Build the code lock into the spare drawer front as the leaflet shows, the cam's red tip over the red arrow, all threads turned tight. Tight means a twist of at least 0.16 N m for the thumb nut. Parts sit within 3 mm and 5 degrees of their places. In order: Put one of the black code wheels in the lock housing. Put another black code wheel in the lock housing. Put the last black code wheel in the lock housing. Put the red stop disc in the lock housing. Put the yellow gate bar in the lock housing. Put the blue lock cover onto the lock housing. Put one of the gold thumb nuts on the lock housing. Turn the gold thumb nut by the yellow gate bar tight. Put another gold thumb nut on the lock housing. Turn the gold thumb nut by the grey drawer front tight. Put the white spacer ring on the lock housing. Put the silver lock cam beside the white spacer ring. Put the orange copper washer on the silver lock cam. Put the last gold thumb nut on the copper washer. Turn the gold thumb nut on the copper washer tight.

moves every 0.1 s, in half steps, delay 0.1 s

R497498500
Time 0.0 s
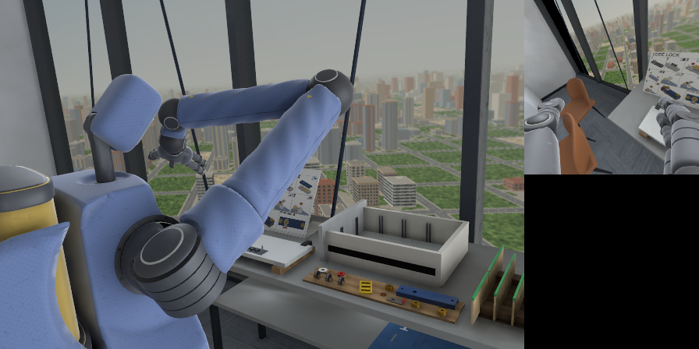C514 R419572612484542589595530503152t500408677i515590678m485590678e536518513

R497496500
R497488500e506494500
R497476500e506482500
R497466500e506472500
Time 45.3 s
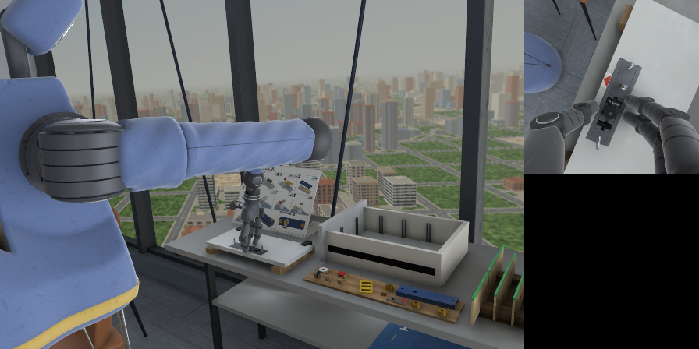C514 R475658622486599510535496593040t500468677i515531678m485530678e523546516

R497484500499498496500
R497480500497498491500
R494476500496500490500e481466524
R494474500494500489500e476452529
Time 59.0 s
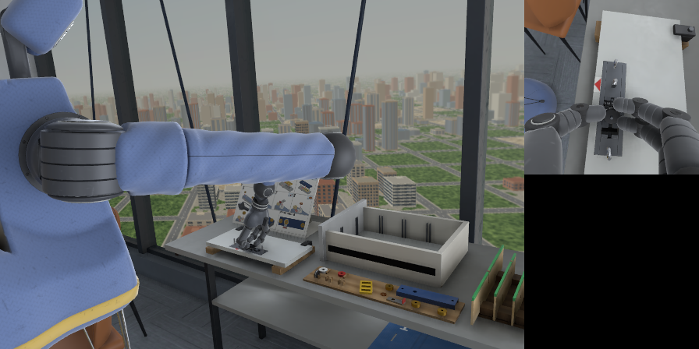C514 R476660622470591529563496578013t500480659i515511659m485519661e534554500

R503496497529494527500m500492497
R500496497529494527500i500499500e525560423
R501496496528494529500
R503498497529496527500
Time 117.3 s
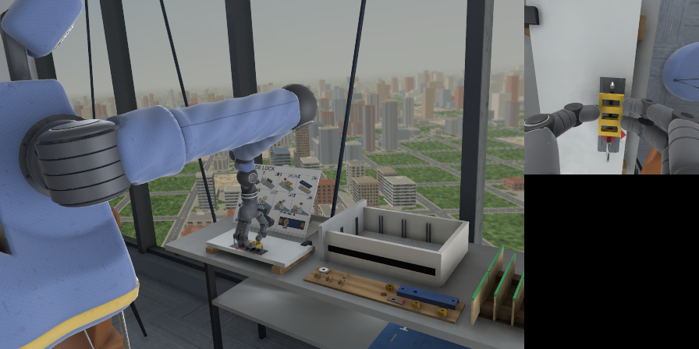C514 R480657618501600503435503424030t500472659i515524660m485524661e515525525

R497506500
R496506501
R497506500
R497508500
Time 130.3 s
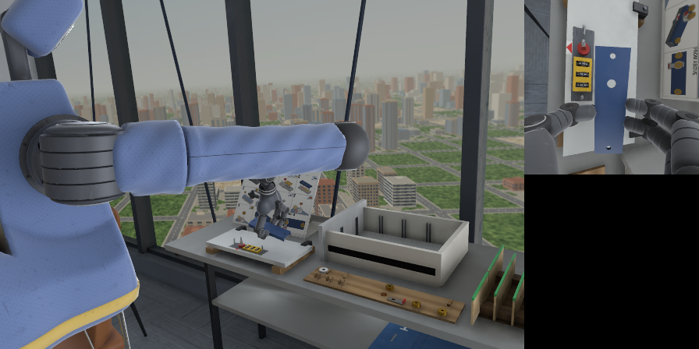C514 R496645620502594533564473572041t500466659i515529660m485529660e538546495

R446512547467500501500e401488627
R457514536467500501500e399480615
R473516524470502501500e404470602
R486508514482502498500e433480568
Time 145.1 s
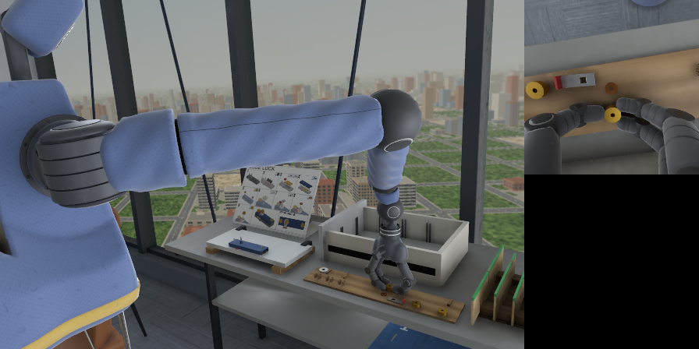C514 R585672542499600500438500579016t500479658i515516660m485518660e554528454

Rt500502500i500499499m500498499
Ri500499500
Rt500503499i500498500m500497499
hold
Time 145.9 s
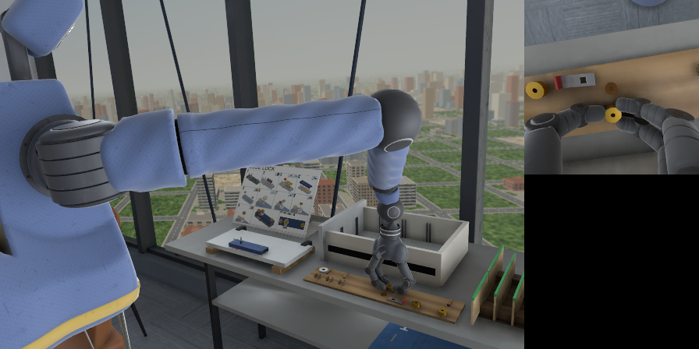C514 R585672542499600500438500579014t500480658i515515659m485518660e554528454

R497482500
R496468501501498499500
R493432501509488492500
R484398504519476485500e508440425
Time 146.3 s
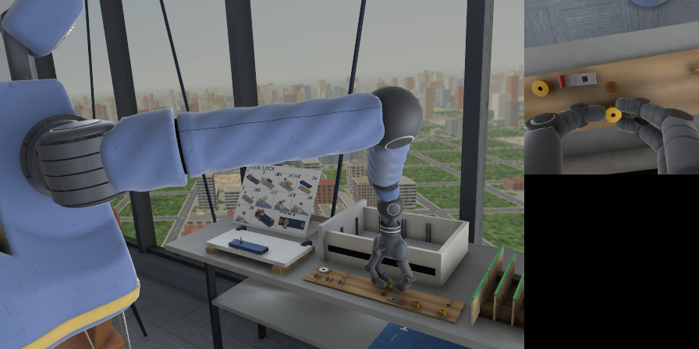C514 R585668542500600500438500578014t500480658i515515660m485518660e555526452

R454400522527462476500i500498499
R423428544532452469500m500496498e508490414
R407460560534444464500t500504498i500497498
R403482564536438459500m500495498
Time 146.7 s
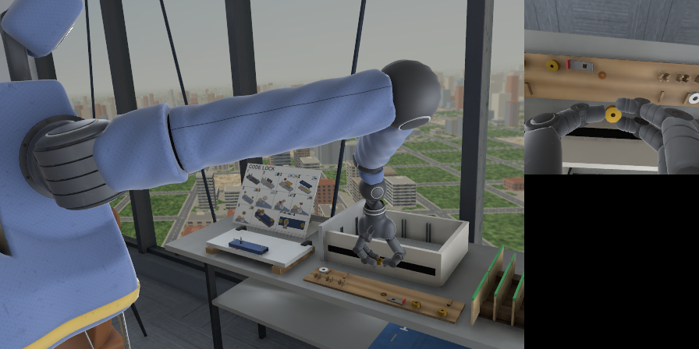C514 R576650548515597520419500559013t500480658i515515660m485518660e556516435

R399490565536436457500t500505498
R400492561533436454500e505540465
R404488560527438454500e503532486
R407484560522440454500
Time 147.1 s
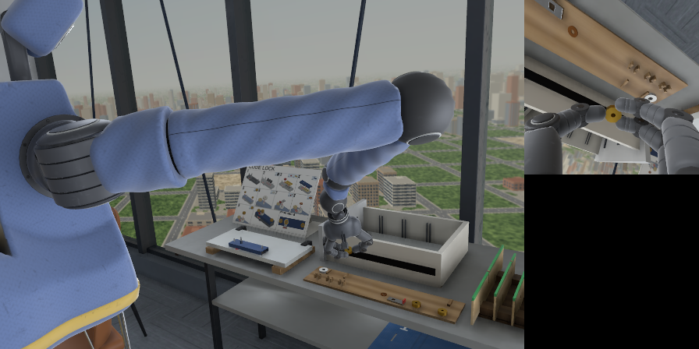C514 R556646563527581552404521518013t500481658i515514659m485517660e557521426

R407486560512440452500e503548509
R409490561502440453500e501538530
R409494564492442457500e498522555
R407496568485442459500e496520573
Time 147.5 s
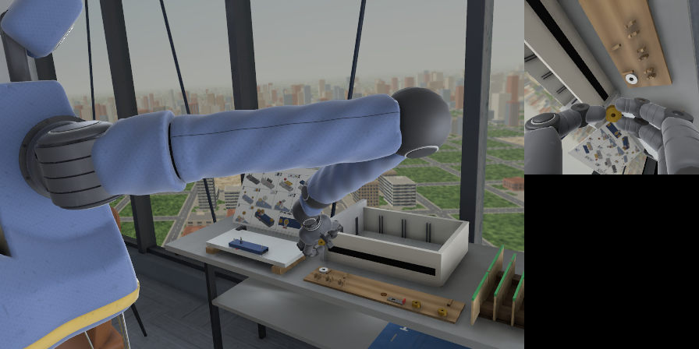C514 R537643576525567569418553479012t500481658i515514659m485517660e557527431

R404506568472442463500e490524590
R404508571462442467500e484536607
R411508567459448475500e477538614
R423512556461456482500e470514621
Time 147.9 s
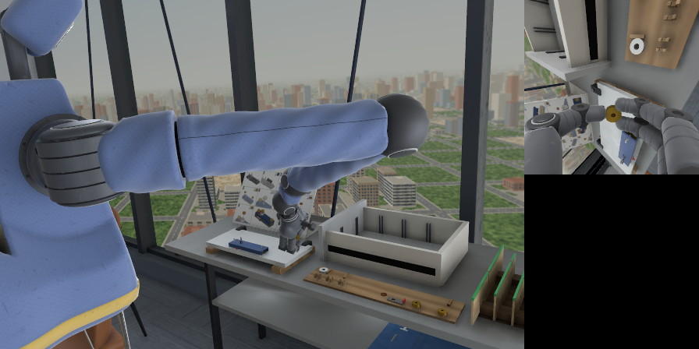C514 R517644592515575564453563438012t500481658i515514659m485517660e555532451

R431506550462460487500e460478634
R431506550462464490500e447464641
R434506550462466492500e437462639
R436508551462468492500e425466643
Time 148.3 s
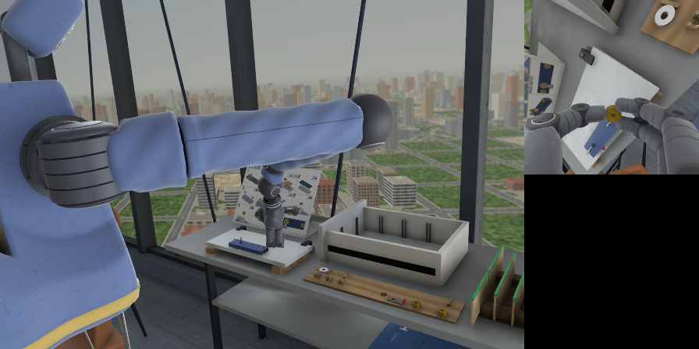C514 R501647603506590544483544412012t500481658i515514659m485517660e547530479

R444518543460472497500
R454522536459476498500
R471524525460486499500t500503499
R487518513467494501500t500504499
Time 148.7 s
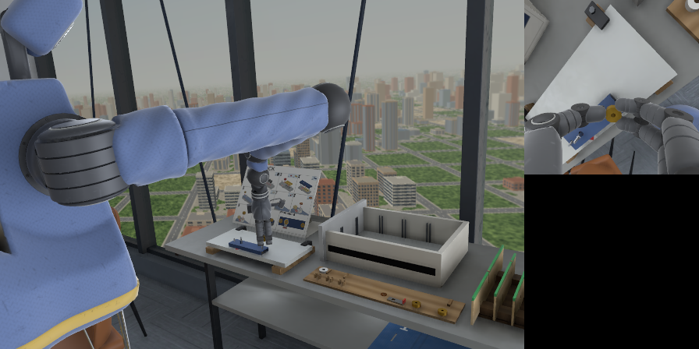C514 R489652612501599517505516401012t500481658i515514659m485517660e530525508

R496510504479498501500
Rt500503499i500499500m500496498
hold
hold
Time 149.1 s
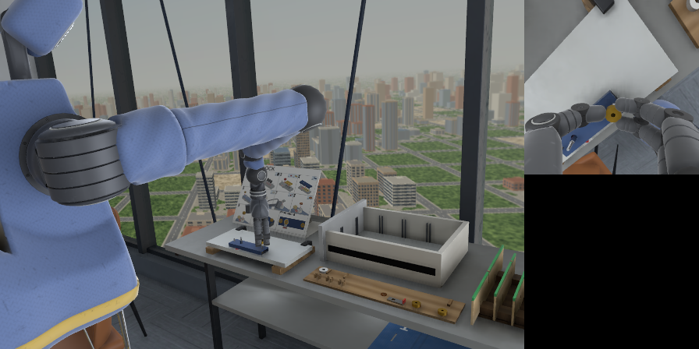C514 R487655614500600500508500400013t500481659i515514659m485517660e520525520

hold
hold
hold
hold
R500498500
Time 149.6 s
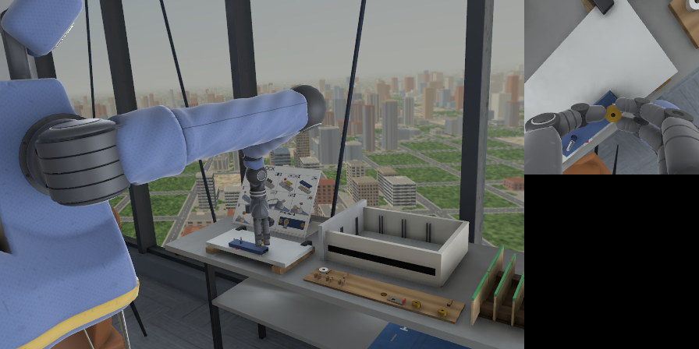C514 R487655614500600500508500400013t500480659i515514660m485517660e520525520

hold
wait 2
R496498499
R497500497
R497502497
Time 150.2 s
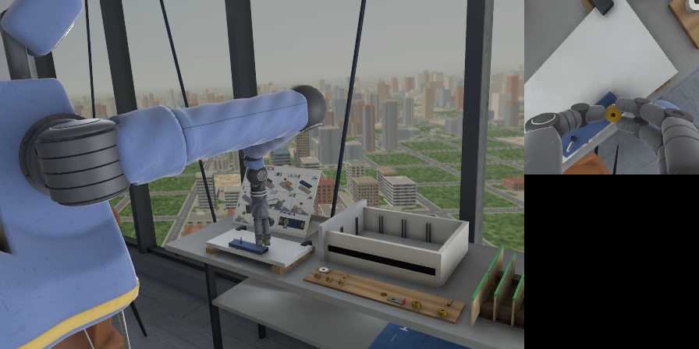C514 R488655613500600500508500400013t500480659i515514660m485517660e520525520

R499504499
R499504499
R497506500
R497506500
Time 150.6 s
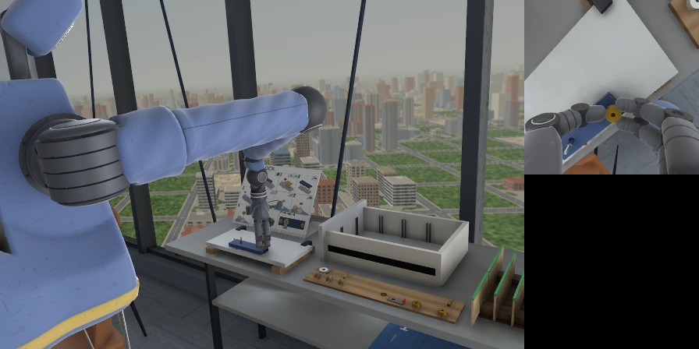C514 R488656613500600500508500400013t500480659i515514660m485517660e520526520

R497506500
R497506500
R497508500
R497506500
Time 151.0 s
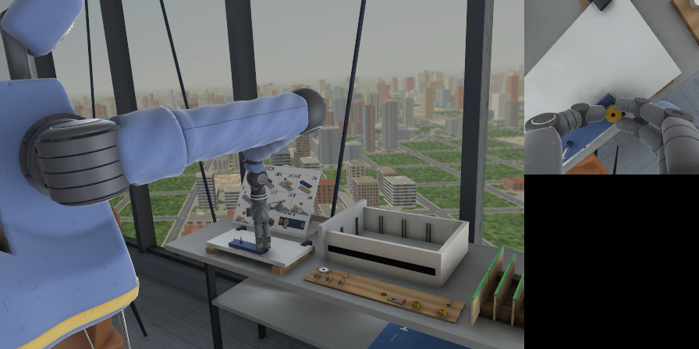C514 R488658613500600500508500400013t500480659i515514660m485517660e520528520

hold
Rt500504498i500498499m500496499
Ri500497499
Rt500505498
R497500500500508500500
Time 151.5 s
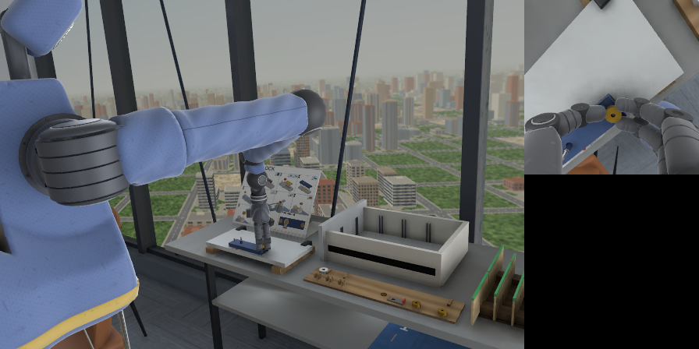C514 R488659613500600500508500400012t500481658i515514659m485517660e520528520

R497500500500526500500
R499500499500544500500m500495498
R499500499499552499500
R499500499499552499500
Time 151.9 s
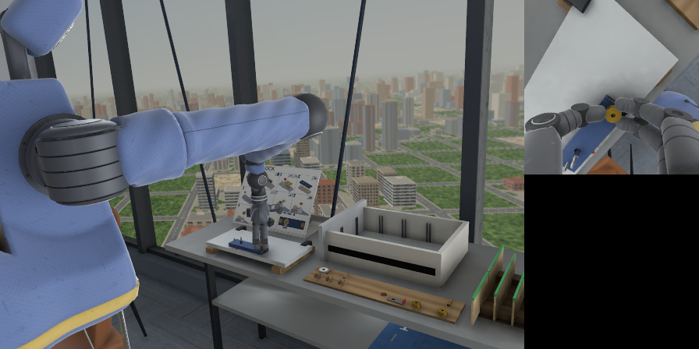C514 R488659613500600500484500401012t500481658i515514659m485517660e521531519

R497500500500552500500
R497500500500552500500
R499500499499552499500
R497500500500546497500e493486510
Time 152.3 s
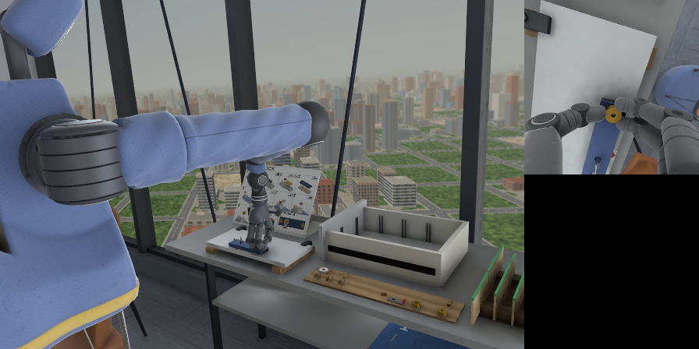C514 R488659613500600500448499414012t500481658i515514659m485517660e522536518

R497500500501528499500
hold
hold
Rt500504498m500496498
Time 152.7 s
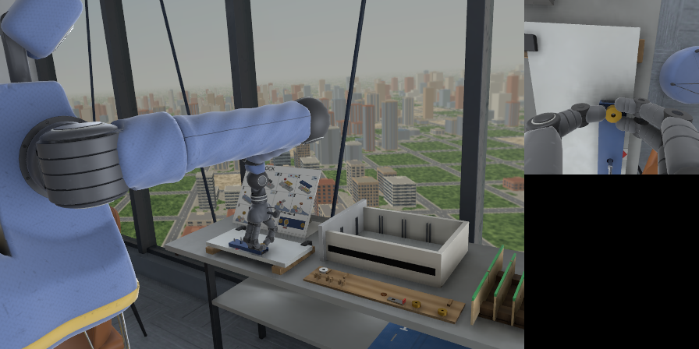C514 R488659613500600500434500425012t500481658i515514659m485517660e522533518

R494500500t500502499i500499499m500498499
Rt500499500i500501500m500500501
Rt500498500i500502500m500502500
Rt500497500i500503500m500503500
R496502501t500496500i500504500m500504500
R493500504t500491501i500513501m500509500
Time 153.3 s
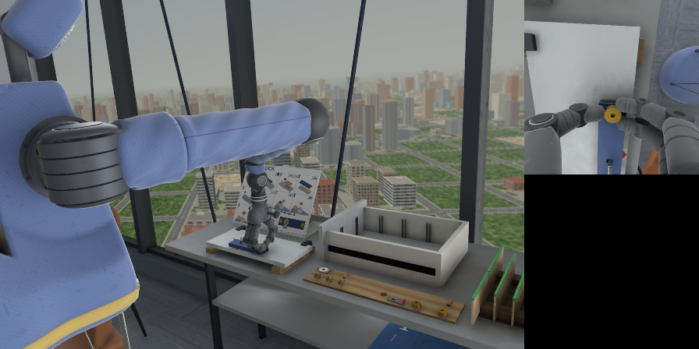C514 R488660613500600500434500425019t500477658i515517659m485520660e522534518

R487498510i500516500m500509500
R483496514t500494500i500514500
R481498512t500497501i500505500
R487498507t500499499i500499500
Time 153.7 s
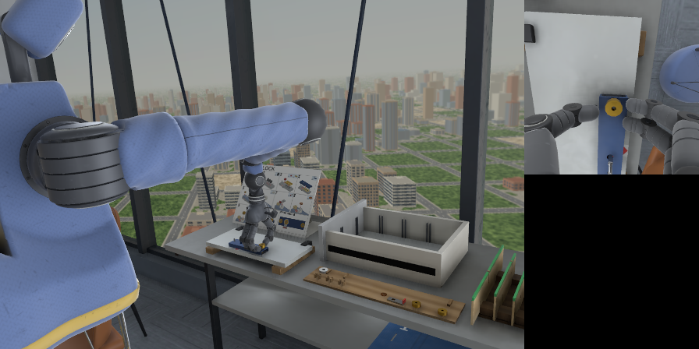C514 R486660615500600500434500425037t500470659i515531660m485528660e520534520

hold
hold
hold
hold
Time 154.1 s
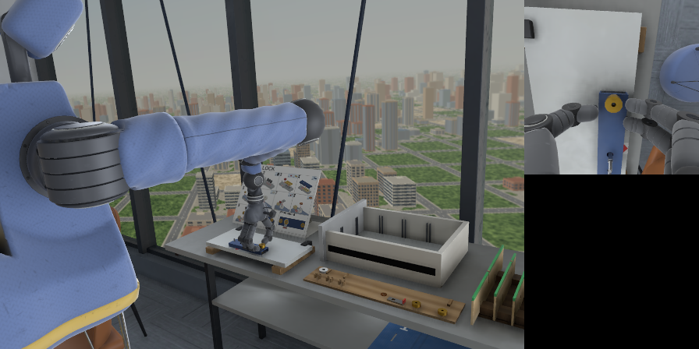C514 R485660615500600500434500425037t500469658i515529660m485529660e519534521

R482496484
R471494470
R490496473
R517498486
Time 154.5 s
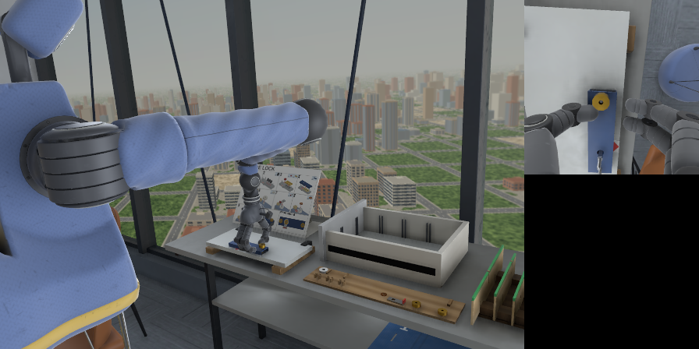C514 R482659612500600501435501424039t500467659i515529660m485529660e521534519

R527500485t500502500e511494489
R526500478t500504500e517498483
R519498471t500505499e520502478
R513500470t500506499
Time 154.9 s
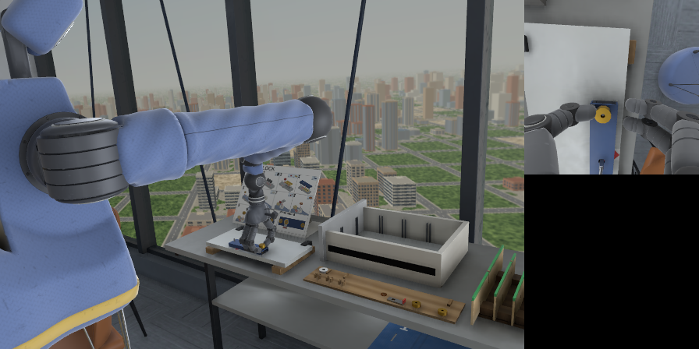C514 R487659609500600500435500424040t500466660i515529660m485529660e523532517

R516498499
R515500527t500504499
R489498547t500500499
R457498545t500498500
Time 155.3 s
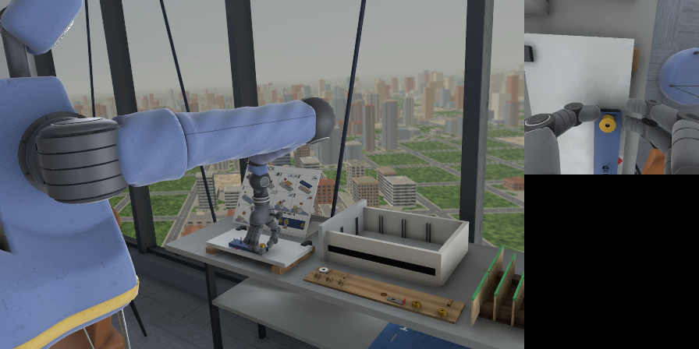C514 R490659610500600500434500425035t500472658i515529660m485529660e525533515

R449496513
R459496481
R490496476
R517498486
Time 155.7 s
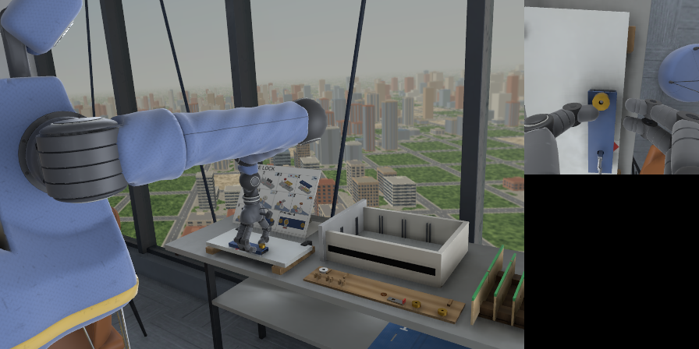C514 R481659612501600500434500425038t500468659i515529660m485529660e521534520

R529500483
R527500476
R519498471t500505498
R512498472
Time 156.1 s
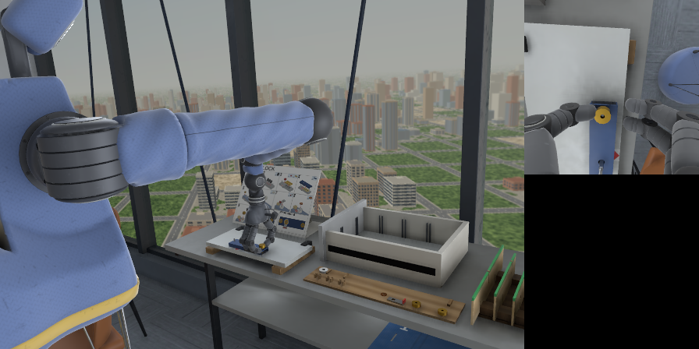C514 R487659608500600500435500424041t500466660i515529660m485529660e524534516

R516498499t500506498e501498499
R517498529
R489498547t500501500
R456498543t500498501
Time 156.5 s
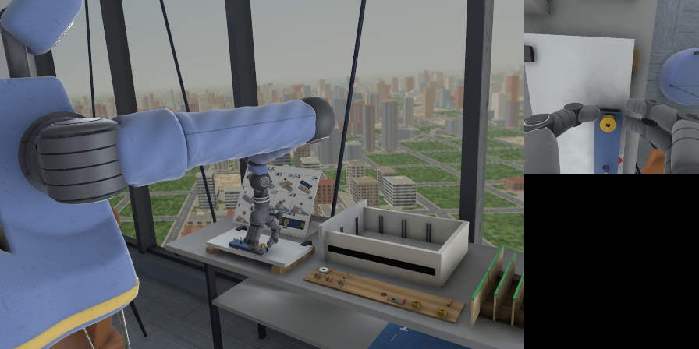C514 R490659610500600500434500425035t500472658i515529660m485529660e525533515

R449498513
R461496482
R490496476
R516498485
